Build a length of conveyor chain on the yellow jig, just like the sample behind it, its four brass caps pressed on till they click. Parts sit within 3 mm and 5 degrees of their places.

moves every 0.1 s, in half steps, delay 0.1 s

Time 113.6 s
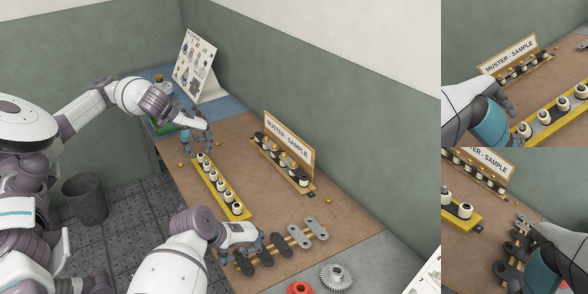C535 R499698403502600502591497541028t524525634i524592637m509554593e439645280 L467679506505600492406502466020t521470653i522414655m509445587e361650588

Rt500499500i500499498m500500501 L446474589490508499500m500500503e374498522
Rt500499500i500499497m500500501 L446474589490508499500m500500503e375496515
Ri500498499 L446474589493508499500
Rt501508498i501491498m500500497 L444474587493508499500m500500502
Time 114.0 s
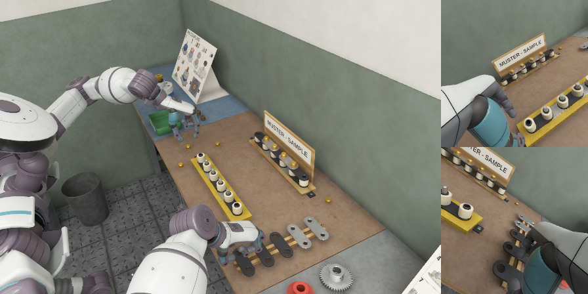C535 R499698403502600502591497541024t524527633i525589635m508554593e439644280 L453672527505599485404501473020t521470653i522414655m508445591e334649593

Rt500501500i500499500m500500499 L444474587490508499500
L447474587490508499500
Rm500500501 L448476583493508499500
Rm500500501 L457480567494506500500
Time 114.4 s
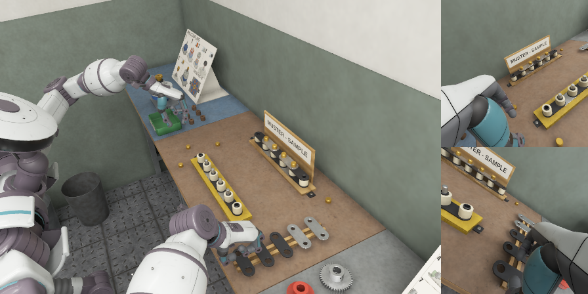C535 R499698403502600502591497541020t524530633i525587635m508554592e439644280 L441666545505597478402501479020t521470653i522414655m508445592e311648592

L468484549496504499500
L484492526497502500500
hold
hold
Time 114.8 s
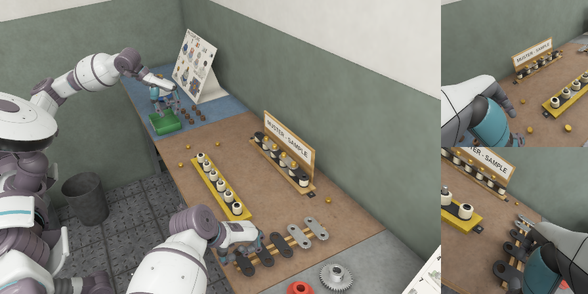C535 R499698403502600502591497541022t524529633i525588635m508554593e439644280 L434663556506597475402501482020t521470653i522414655m508445592e299647590

hold
R499512501500500497500
R499524501
R500528500500498500500
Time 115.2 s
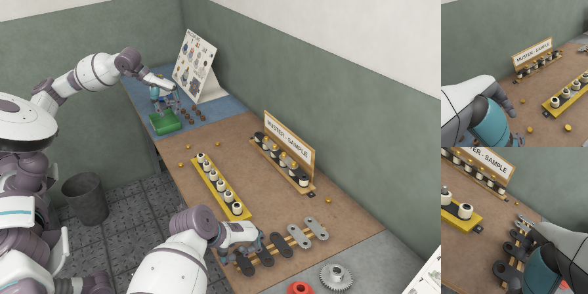C535 R499699403503600502591496541022t524529633i525588635m508554593e439644280 L434663556505597475402501482020t521470653i522414655m508445592e300647591

R500522500
R500514500
hold
hold
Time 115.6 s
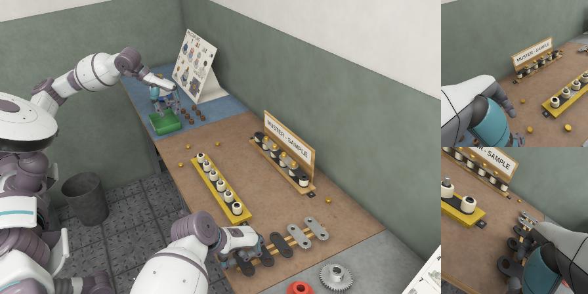C535 R499703403503600502591497542022t524529633i525588635m508554593e439645280 L434663556505597475402500482020t521470653i522414655m508445592e300647591

hold
Rt500503500i500497500
Rt500505500i500496500
Ri500496500
Ri500496500
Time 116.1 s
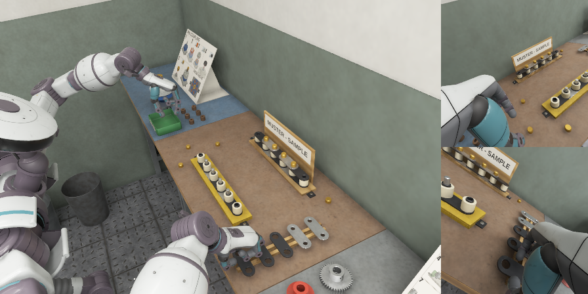C535 R499703403503600502591496542019t524531633i525586635m508554593e439645280 L434663556505597475402500482020t521470653i522414655m508445592e300647591

Rt500497500i500496500
Rt500496500i500499500
Rt500501499i500498499m500500499
Rt501507498i501495498m500500496
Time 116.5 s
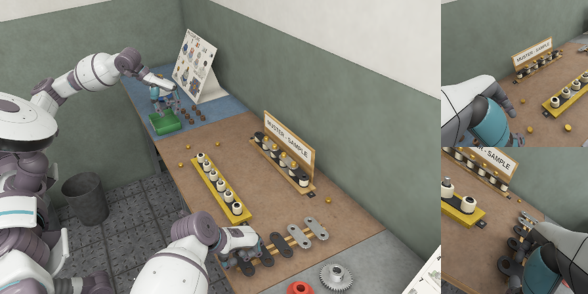C535 R499703403503600502591496542017t524531633i526582635m508554593e439645280 L434663556505597475402500482020t521470653i522414655m508445592e300647591

Rt501510498i501492497
Rm500500496
Ri502491497m500500496
R500502500t501509497m500500496
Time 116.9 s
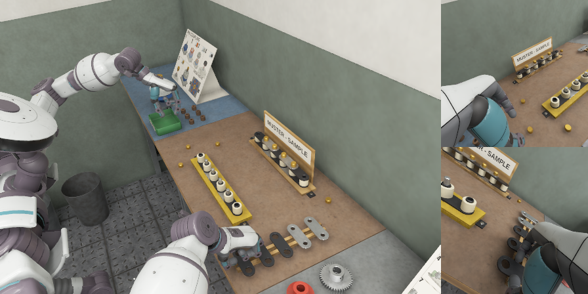C535 R499703403503600502591496542015t524532633i526582635m508554589e439645280 L434663556505597475402500482020t521470653i522414655m508445592e300647591

Rm500500496
Rm500500496
hold
R500496506m500500496
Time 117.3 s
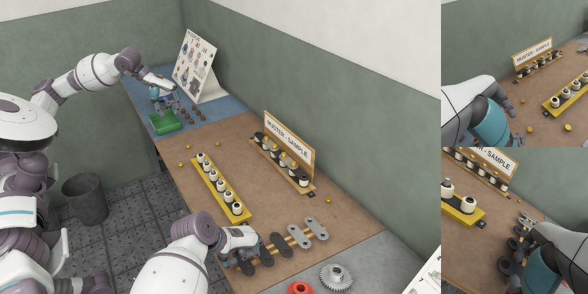C535 R499703403503600502591496542015t524533633i527582635m508554583e439645280 L434663556505597475402500482020t521470653i522414655m508445592e300647591

R498484517
R497472538
R493466564m500501499
R491466584e573468565
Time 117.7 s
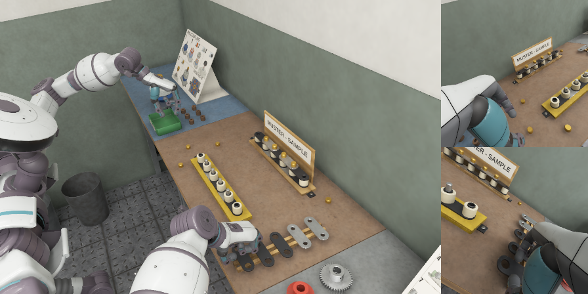C535 R499700407503600502591496542015t524533634i527582635m508554580e442644282 L434663556505597475402500482020t521470653i522414655m508445592e300647591

R490468594e575460578
R491468598e577462587
R490470597e572466590
R490470597e566468594 L500500500
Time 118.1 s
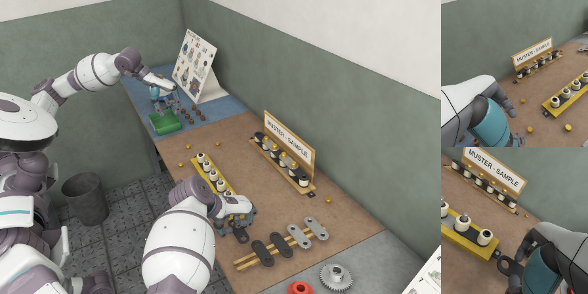C535 R497693426503600501591497542016t524533634i527582635m508555579e458637298 L434663556505597475402500482020t521470653i522414655m508445592e300647591

R490470597e561468597
R490472594e552466594
R490476588 Le497496500
R492488571
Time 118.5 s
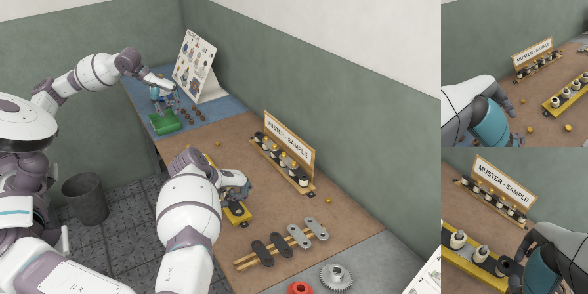C535 R495687447503600501591497542016t524533634i527582635m508555579e471629318 L434663556505597475402500482020t521470653i522414655m508445592e300647591

R496498545
R497508521
R499506507
hold
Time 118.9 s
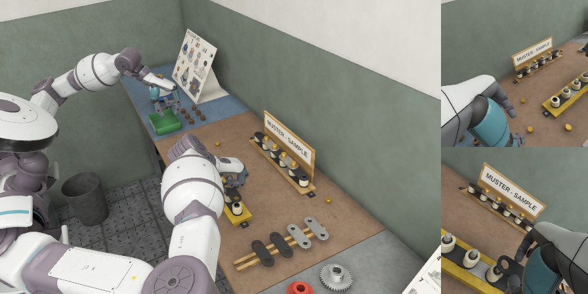C535 R494686457503600501591497542016t524533634i527582635m508555579e476627329 L434663557505597475402500482020t521470653i522414655m508445592e300647591

hold
hold
hold
R500500500497502500500
R499502501494504500500
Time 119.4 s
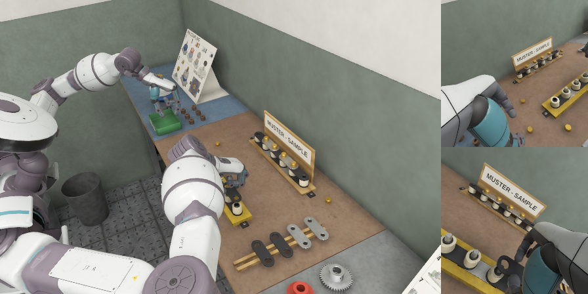C535 R494687458503600501591496542016t524533634i527582635m508555579e477627329 L434663556505597475402500482020t521470653i522414655m508445592e300647591

R499514501
R499524501
R500528500
R500524500
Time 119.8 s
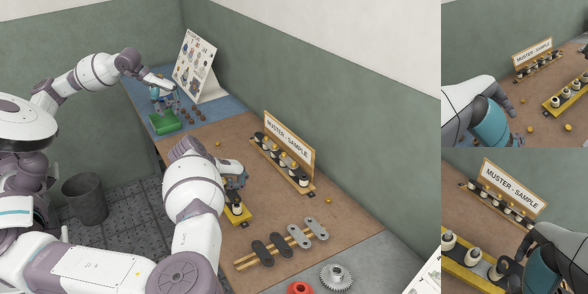C535 R493690458503600499592498540016t524533634i527582635m508555579e478628332 L434663556505597475402500482020t521470653i522414655m508445592e300647591

R500520500
R500516500
R500508500
hold
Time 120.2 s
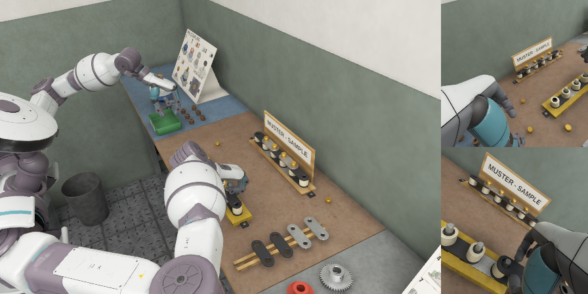C535 R493694458503600499591498540016t524533634i527582635m508555579e478630332 L434663556505597475402500482020t521470653i522414655m508445592e300647591

hold
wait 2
R500500500t500505498i500495498
Rt500501500i500499500
Rt500499500i500501500
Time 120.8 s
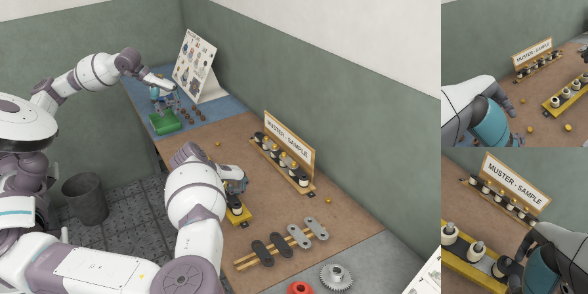C535 R493695458503600499591498540016t524533634i526582635m508555579e478630332 L434663556505597475402500482020t521470653i522414655m508445592e300647591

hold
Rt500498500i500502500
Rt500496500i499505500m500499506
Ri499505500m500500507
Rm500500507
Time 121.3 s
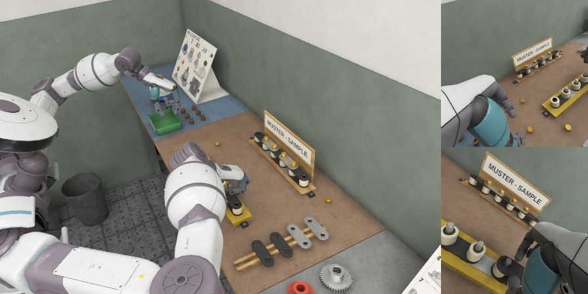C535 R493695458503600499591498540019t524530634i526584636m508555580e478630332 L434663556505597475402500482020t521470653i522414655m508445592e300647591

Rm500500507
Rm500499506
R502494491m500500505
R509486476
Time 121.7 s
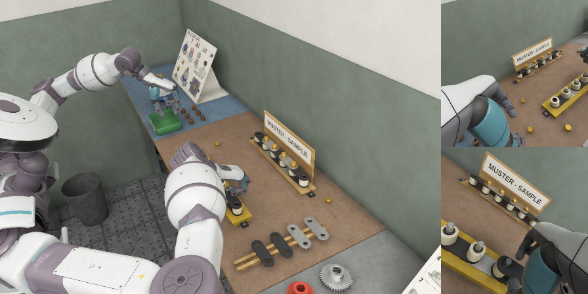C535 R493695458503600499591498540023t524528634i525588636m508554590e478630332 L434663556505597475402500482020t521470653i522414655m508445592e300647591

R521480451
R532482424e461504421
R539486405e449510402
R541490396503498500500e438516394
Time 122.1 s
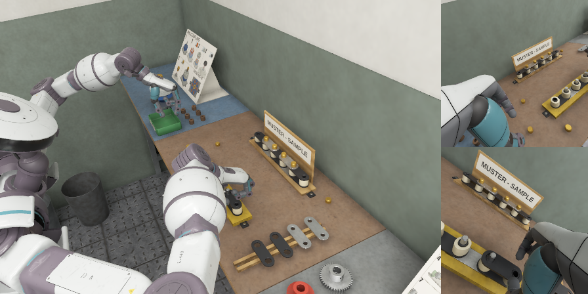C535 R498691448503600499591497540023t524528634i525588636m508555593e473631321 L434663556505597475402501482020t521470653i522414655m508445592e300647591

R542496395
R542502395
R541510399501500501500
R541520405
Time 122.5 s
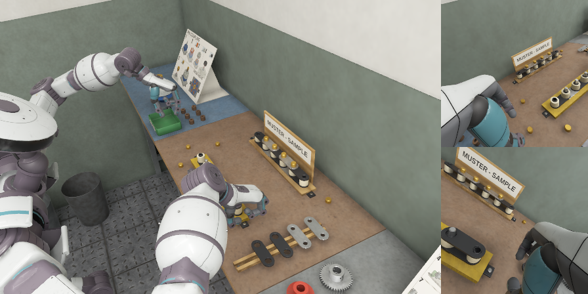C535 R505690429503600500591497541023t524528634i525588636m508555593e460635300 L434663556505597475402501482020t521470653i522414655m508445592e300647591

R532530424
R519536455
R509530481
R503516497
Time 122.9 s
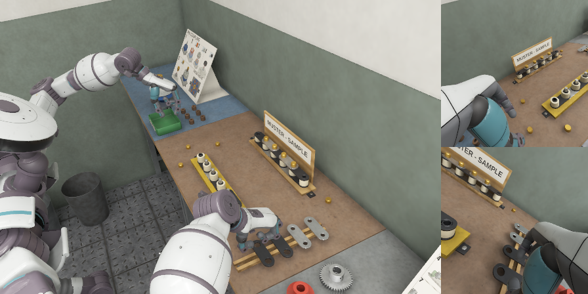C535 R513695411503600501591497541023t524528634i525588636m508555593e449641288 L434663556505597475402501482020t521470653i522414655m508445592e300647591

hold
hold
hold
hold
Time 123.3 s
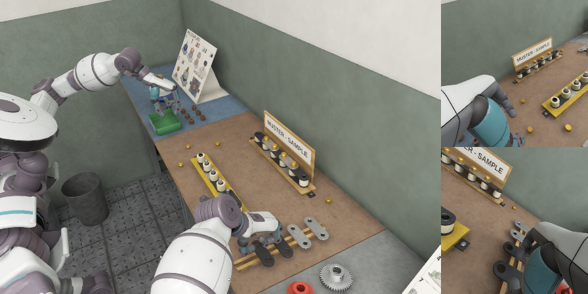C535 R513698410503600501591497541023t524528634i525588636m508555593e449642288 L434663556505597475402500482020t521470653i522414655m508445592e300647591

R500500500
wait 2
R500512500e497496497 Le499500501
R499524499
R500526500501498499500
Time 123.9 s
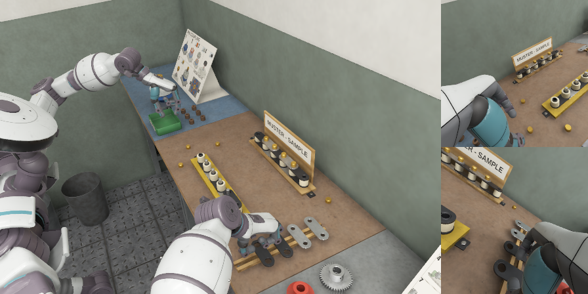C535 R513700410503600501591497541023t524528634i525588636m508555593e449642288 L434663556505597475402500482020t521470653i522414655m508445592e300647591

R500522500
R500512500
hold
hold
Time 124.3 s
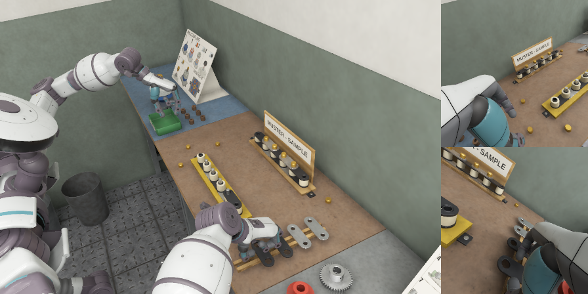C535 R513703410503600502591496542023t524528634i525588636m508555593e449643288 L434663556505597475402500482020t521470653i522414655m508445592e300647591

Rt500502500i500498500
Rt500506500i500495500
Ri500495500
Ri501495500
Rt500497500i501495500
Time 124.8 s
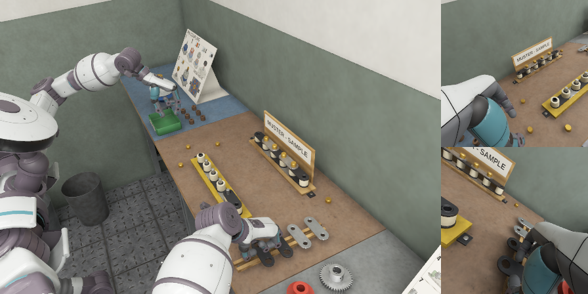C535 R513703410503600502591496542016t524533634i525583636m508555593e448643288 L434663556505597475402500482020t521470653i522414655m508445592e300647591

Rt500498499i500498499
Rt500502498i500496498m500500498
Rt501507497i501494496m500499496
Rt501508497i502493496
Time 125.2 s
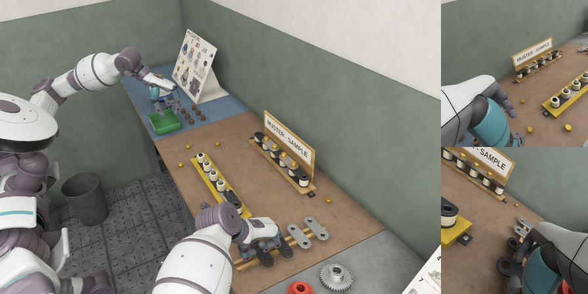C535 R513703410503600502591496542016t524532633i526581635m508555592e448643288 L434663556505597475402500482020t521470653i522414655m508445592e300647591

Rt501509497i502490496m500500496
Rt500508497m500500496
Rm500500496
Rm500500496
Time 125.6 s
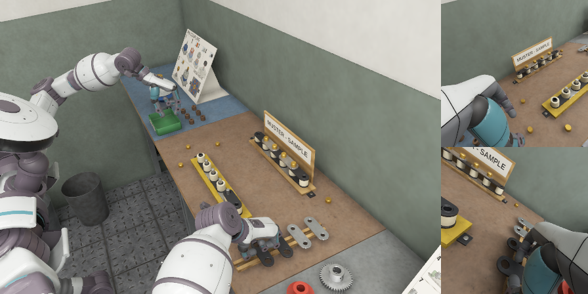C535 R513703410503600502591496542015t525532634i526582635m508554586e449643288 L434663556505597475402500482020t521470653i522414655m508445592e300647591

R499498501
R496484507m500500496
R492466520
R479454549m500501497
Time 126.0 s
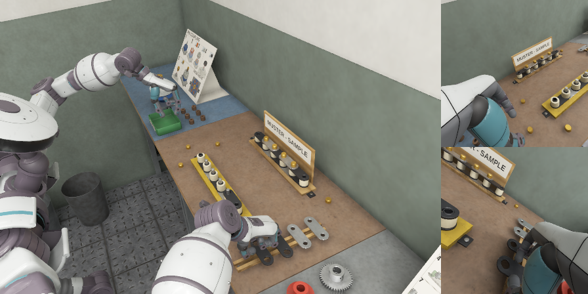C535 R513701411504600502591496542015t525532634i526581635m508554581e449642288 L434663556505597475402500482020t521470653i522414655m508445592e300647591

R468454576e547470552
R461458592e558460570
R457466599
R456474601
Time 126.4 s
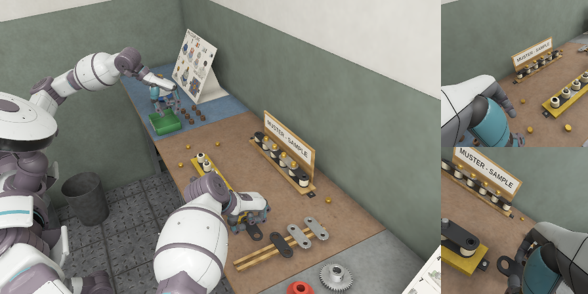C535 R506692427504600502591496542016t525532634i526581635m508555579e458637298 L434663556505597475402500482020t521470653i522414655m508445592e300646590

R458474602
R456478601e556466595
R456478601e551462601
R456478601e545462607
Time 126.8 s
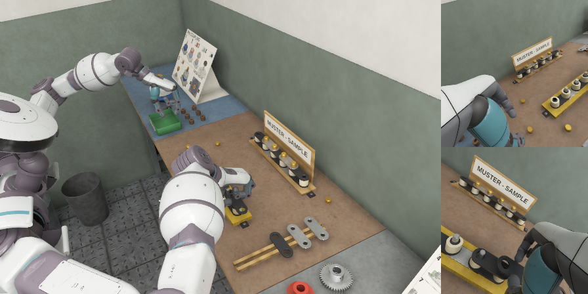C535 R497687448504600502591496542016t525532634i526581635m508555579e471630317 L434663556505597475402500482020t521470653i522414655m508445592e300647591

R456478604
R458480602
R456486601
R457496597e524480609
